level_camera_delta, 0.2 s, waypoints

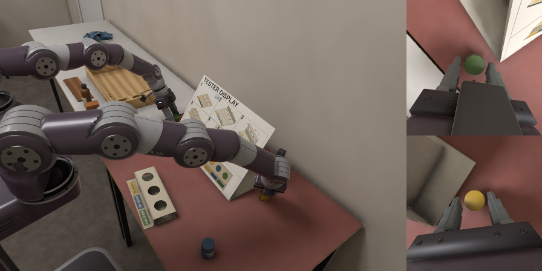R 253 728 631, 12 88 47, 97 0 -24, 50. L -98 731 1037, 40 91 -9, -22 1 -97, 50. Base. Camera 1586, 3 63 78, 100 -5 0

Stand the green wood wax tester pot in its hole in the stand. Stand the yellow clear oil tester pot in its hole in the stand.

R501499500500500500450 L500501499501500500450 B500500500
